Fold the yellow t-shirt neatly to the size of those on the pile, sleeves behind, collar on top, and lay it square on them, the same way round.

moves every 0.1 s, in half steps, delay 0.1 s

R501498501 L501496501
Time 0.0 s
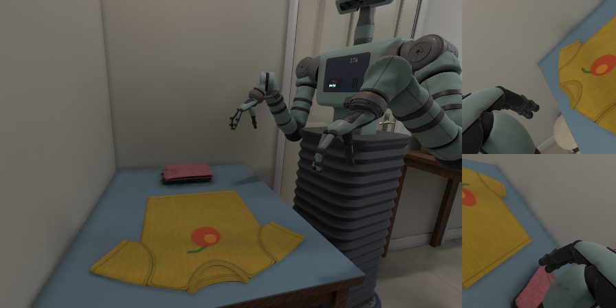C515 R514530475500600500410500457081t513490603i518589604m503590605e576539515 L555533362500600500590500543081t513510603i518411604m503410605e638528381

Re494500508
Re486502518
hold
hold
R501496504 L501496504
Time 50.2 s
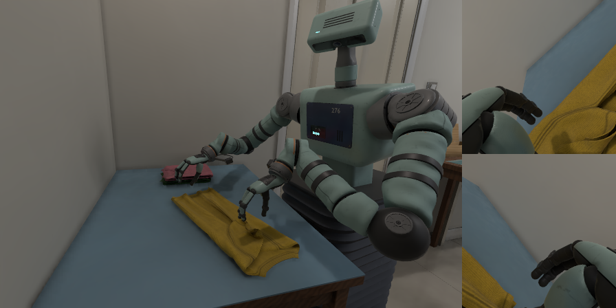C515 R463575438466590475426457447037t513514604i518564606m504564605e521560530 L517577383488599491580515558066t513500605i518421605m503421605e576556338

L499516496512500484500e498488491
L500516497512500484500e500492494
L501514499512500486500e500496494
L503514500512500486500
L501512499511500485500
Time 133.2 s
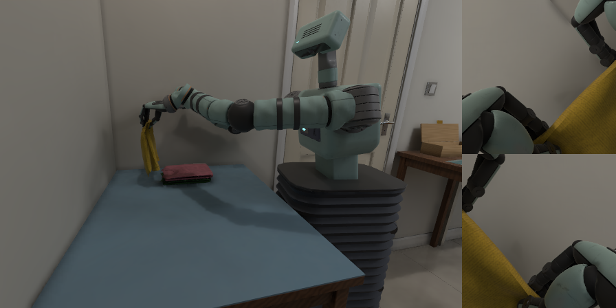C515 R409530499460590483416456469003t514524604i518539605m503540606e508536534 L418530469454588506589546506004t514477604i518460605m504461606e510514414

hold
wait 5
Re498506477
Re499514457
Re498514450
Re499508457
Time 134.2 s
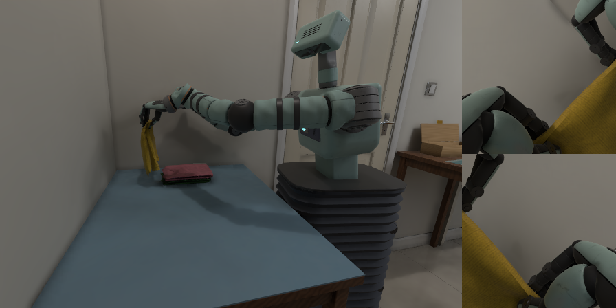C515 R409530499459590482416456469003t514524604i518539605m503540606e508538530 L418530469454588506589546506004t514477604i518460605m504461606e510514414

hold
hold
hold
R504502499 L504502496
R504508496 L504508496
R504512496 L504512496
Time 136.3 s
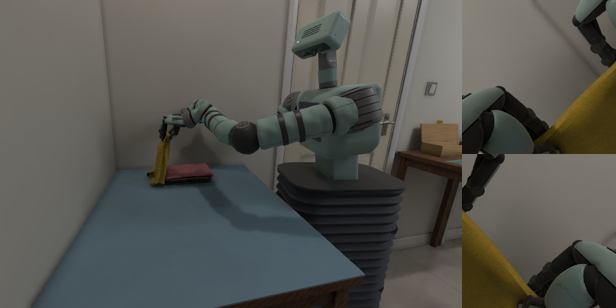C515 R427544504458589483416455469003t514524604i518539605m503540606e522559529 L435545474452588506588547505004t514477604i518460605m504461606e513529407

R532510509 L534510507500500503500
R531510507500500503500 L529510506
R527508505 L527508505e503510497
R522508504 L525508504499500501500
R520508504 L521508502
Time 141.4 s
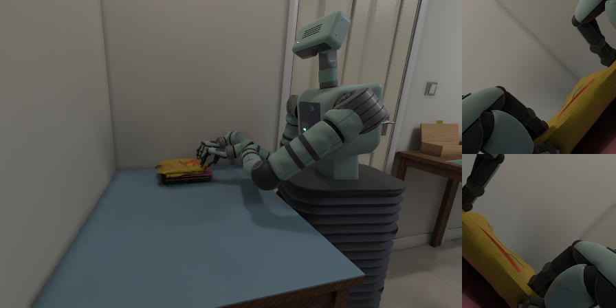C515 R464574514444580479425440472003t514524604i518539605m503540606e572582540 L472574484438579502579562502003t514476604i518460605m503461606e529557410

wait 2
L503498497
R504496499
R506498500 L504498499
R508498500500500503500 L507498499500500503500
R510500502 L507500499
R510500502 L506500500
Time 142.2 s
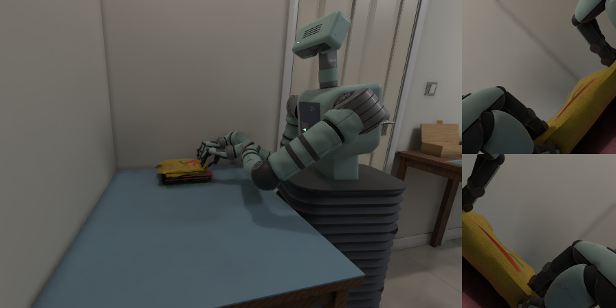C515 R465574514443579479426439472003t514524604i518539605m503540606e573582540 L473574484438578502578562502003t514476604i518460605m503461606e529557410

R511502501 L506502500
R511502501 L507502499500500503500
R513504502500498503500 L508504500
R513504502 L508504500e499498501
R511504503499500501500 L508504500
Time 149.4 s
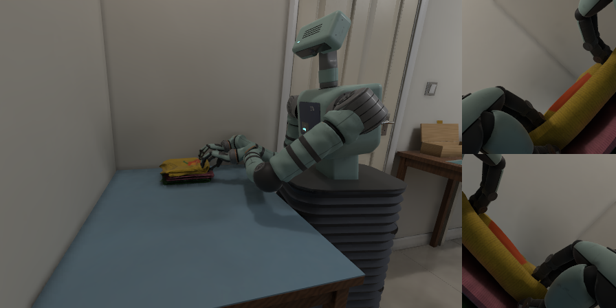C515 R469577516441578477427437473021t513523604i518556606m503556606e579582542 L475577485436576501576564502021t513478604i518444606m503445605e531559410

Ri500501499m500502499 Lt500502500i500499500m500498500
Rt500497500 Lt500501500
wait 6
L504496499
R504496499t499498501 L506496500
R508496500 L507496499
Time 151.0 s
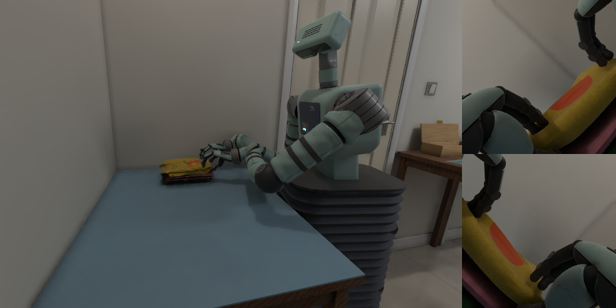C515 R472577517442578478427438472028t512518605i518559605m503559605e582582542 L478577486437577502577563502027t513481604i518441605m503441605e532560411

R515496502t501502499 L515496502
R515496502501500499500 L514496501501500499500
R515496502501500499500t500501500 L515496502500500497500
R515496502500500497500 L515496502
R515496502 L515496502
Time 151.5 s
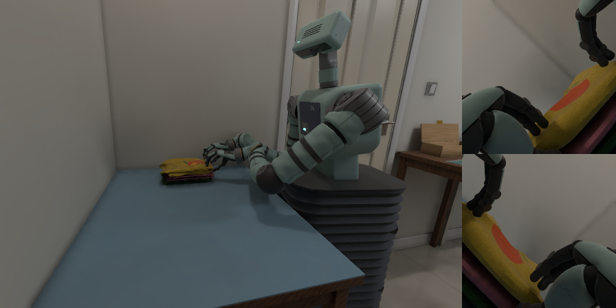C515 R476577517443579478426439472027t513520604i518559605m503559605e585582542 L482577487438578502578562502027t513481604i518441605m503441605e533561412

R513496502501500499500 L514496503501500499500
R511496501 L513496502
R510496499 L508498500
R507496499 L507498499
R506498500 L507496499500500497500
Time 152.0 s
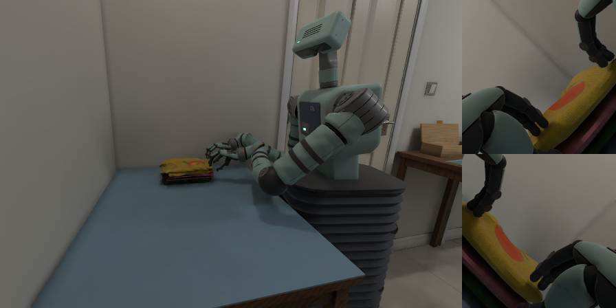C515 R479577518444580479425440472027t513520605i518559605m503559605e587581543 L485577488439579503579561503027t513481604i518441605m503441605e535563412

hold
hold
R501496499501500499500
hold
hold
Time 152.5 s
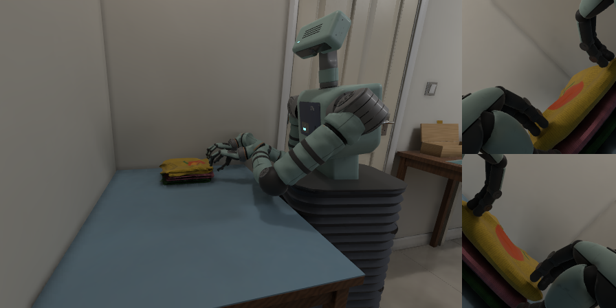C515 R479577519445581479425441471027t513520605i518559605m503559605e588581543 L485577488440580503580560503027t513481604i518441605m503441605e535563413

R503494497499500499500t500497500i500503501m500503501 L501494499499500499500t500503500i500497500m500497500
R503490497500502497500t500491500i500508501m500508501 L501488499499502496500t500509500i500491500m500491500
R503486497503502494500t500486500i500514500m500514500 L503482497500504492500t500514500i500486500m500486500
R503484497503504492500t500483500i500517500m500517500 L504478496499504490500t500517500i500483500m500483500
R503480497502504490500t500485500i500514500m500514500 L502474493498504486500t500514500i500486500m500486500
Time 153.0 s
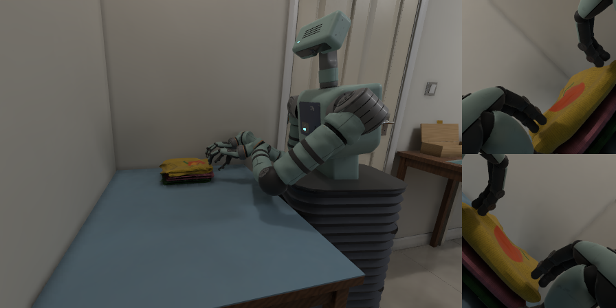C515 R479575518447582480423443472041t513513605i518567606m503567606e586582543 L486575488443582503582557501042t512488604i518433605m503433605e535563412

R503478497502504490500m500509500 L503472492498506483500e489490497
R503476494505506487500 L502470487498506483500
R503474492505506487500 L502470482497506481500
R503474492503506486500 L502472479497506481500
R503476492503506486500 L503474476498506480500
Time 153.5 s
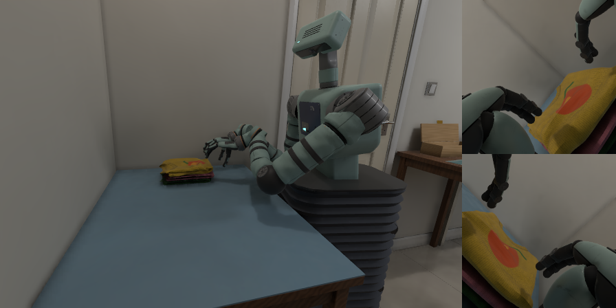C515 R480570518455588485416453474070t513498605i518580606m503581606e579582542 L486568485457590504590543495070t512502604i518419605m503419605e533561411

R503476489505506487500 L503476473497508479500
R505476487505506487500 L503480473495508480500
R505480485505506487500 L503484473497506481500
R503482486503506489500 L501486475498504483500e497498494
R505484487502504490500 L501488477498504486500e492494491
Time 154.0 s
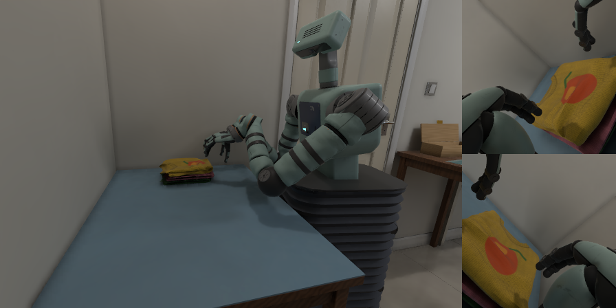C515 R481565515467594492409466478070t513498605i518580606m503581606e567581539 L487563478477597503596523487070t512502604i518419605m503419605e534562410

R505488487503504492500 L501490480498504489500e491492490
R502490490503504494500 L502492485498502491500e491492490
R502492493502502496500 L503494489499502496500e491492490
L502496493500502497500e493494493
R503496497 Le497496497
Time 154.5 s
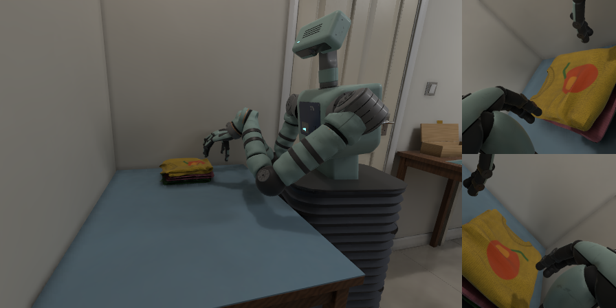C515 R482563513472596494406472481070t513498605i518580606m503581606e562581537 L487562474485599502598515484070t512502604i518419605m503419605e532561407

hold
R501496499
R501494499 L503496497
R501486499e496490504 L503486497e486476488
R501474499e501474513 L503472500e474442475
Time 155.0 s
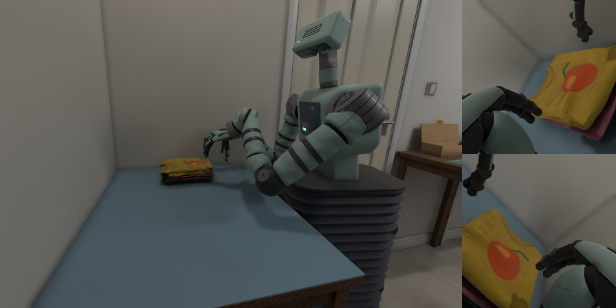C515 R482562513473596494406472481070t513498605i518580606m503581606e562581537 L487561473486599502598514484070t512502604i518419605m503419605e532560407

R503460497e505454520 L503460500e473414468
R506448497e503444521 L504450499e477402469
R504440499e498442518 L506442497500500500500e487412480
R503446500e499446517 L503446497e499432490
R501456499e504450513 L500456497500500500500e506444495
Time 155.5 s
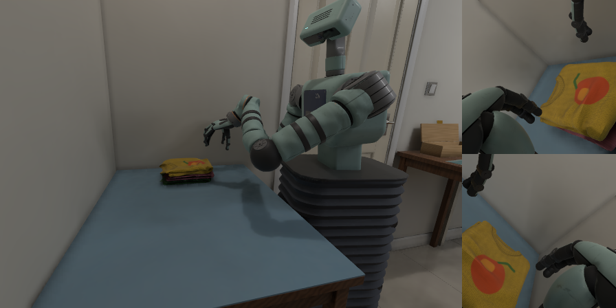C515 R482549513472596494406472481070t513498605i518580606m503581606e561569541 L488549474486599502598514484070t512502604i518419605m503419605e526539401

R500460497e507452510 L500460497e509450495
R501458499e507452510 L501456499e507450496
R501458499e507452510 L501458499e507450496
R501460499e507452510 L503460497e507450496
R501460499e505452512 L503460497e507450496
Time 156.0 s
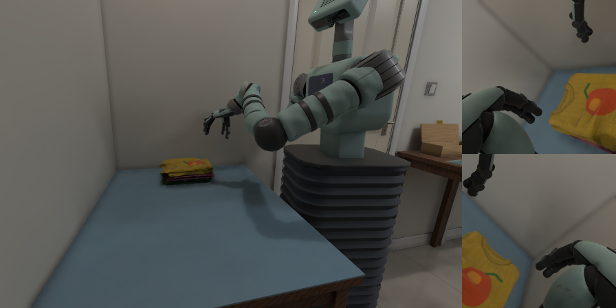C515 R482538513473596494406472481070t513498605i518580606m503581606e562555544 L487537474486599502598514484070t512502604i518419605m503419605e528525400

R501460499e505452512 L501460499e507452496
R501464499e508452515 L501464499e507454496
R501474499e512456516 L501474499e509458495
Re508472515 L501488499501500499500e506478497
Le501496499
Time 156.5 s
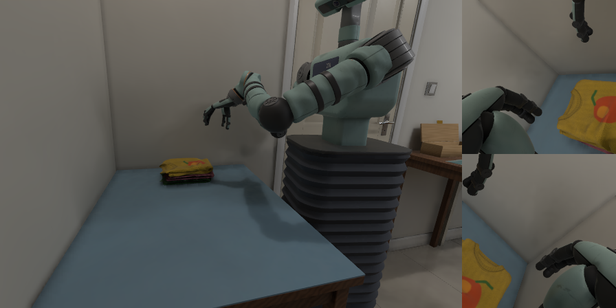C515 R481530513473596494406472481070t513498605i518580606m503581606e564541548 L487529474486599502598514484070t512502604i518419605m503419605e530512399

hold
hold
hold
hold
hold
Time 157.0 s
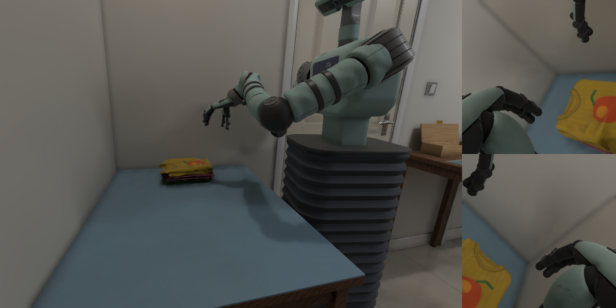C515 R481531513473596494406472481070t513498605i518580606m503581606e565541549 L487529474487599502598514484070t512502604i518419605m503419605e531511399

hold
hold
hold
hold
hold
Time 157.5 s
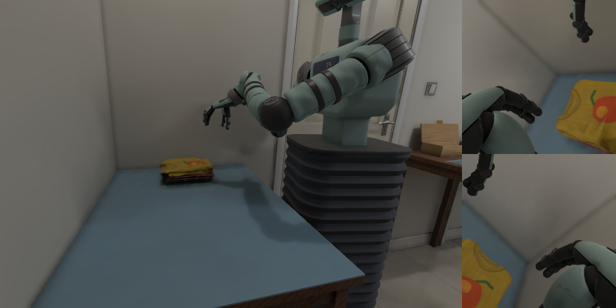C515 R481531513473596494406472481070t513498605i518580606m503581606e565541549 L487529474486599502598514484070t512502604i518419605m503419605e531511399

hold
hold
hold
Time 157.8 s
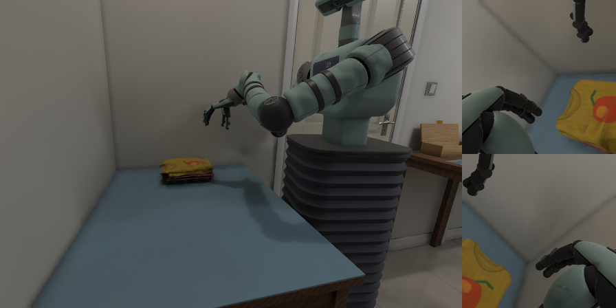C515 R481530513473596494406472481070t513498605i518580606m503581606e565541549 L487529474486599502598514484070t512502604i518419605m503419605e531511399

hold
hold
hold
hold
hold
hold
hold
hold
hold
R503496497
done
